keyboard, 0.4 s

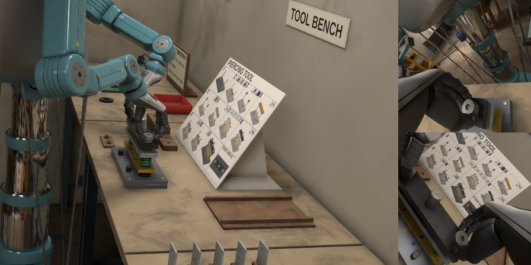R -75 553 1638, 0 100 0, 86 0 51, 25, tips 15 27 124, 24 67 125, 7 66 125. L -130 550 1821, 0 100 0, 48 0 87, 26, tips 16 -25 124, 24 -66 125, 7 -67 126. Base. Camera 1520, 4 31 95, 99 -12 0

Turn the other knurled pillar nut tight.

R> r1 e6 x18 thumb 3 21 -9 index -2 -12 -4 middle -1 -9 -5 L> e6 x20 thumb 2 -30 -9 index -2 13 -4 middle -1 12 -5
